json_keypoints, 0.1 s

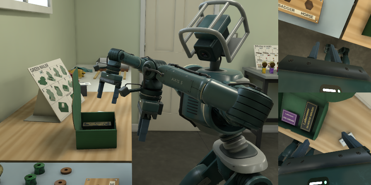R 466 -208 133, 22 14 -96, 59 -81 2, 108. L 357 279 142, 18 0 -98, -1 -100 0, 34. Base. Camera 462 1113 481, -11 -97 -23, -99 11 2
{"right": {"points": [439.5, -224.6, 248.7, 428.9, -156.4, 131.6, 503.9, -260.1, 134.3]}, "left": {"points": [336.1, 278.6, 260.2, 357.0, 251.5, 142.0, 357.3, 305.8, 142.1]}, "base": [0.0, 0.0, 0.000]}

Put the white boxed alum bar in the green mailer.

{"right": {"points": [451.6, -269.7, 227.8, 428.7, -205.3, 110.2, 518.2, -296.8, 112.4]}, "left": {"points": [336.1, 278.5, 260.1, 357.0, 251.5, 141.9, 357.3, 305.8, 142.0]}}
